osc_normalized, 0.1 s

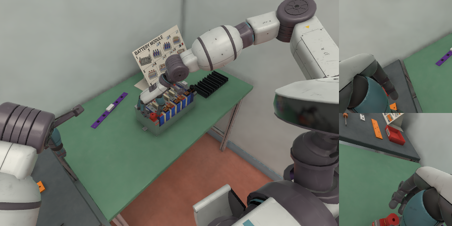R 676 108 165, 1 0 -100, 36 93 0, 31, tips 22 32 153, 34 84 155, 9 83 154. L 540 480 348, 1 -1 -100, -93 -36 0, 11, tips 22 -36 153, 23 -81 155, 9 -54 93. Base. Camera 102 331 850, 58 -32 -75, -50 -87 -2

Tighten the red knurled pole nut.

[0.000, 0.000, 0.000, 0.001, -0.001, 0.152, 0.47, 0.000, 0.000, 0.000, 0.000, 0.000, 0.000, 0.000, 0.000, 0.000, 0.000, 0.000, 0.000, 0.000, 0.000, 0.000, 0.81, 0.000, 0.000, 0.000, 0.000, 0.000, 0.000, 0.000, 0.000, 0.000, 0.000, 0.000, 0.000]
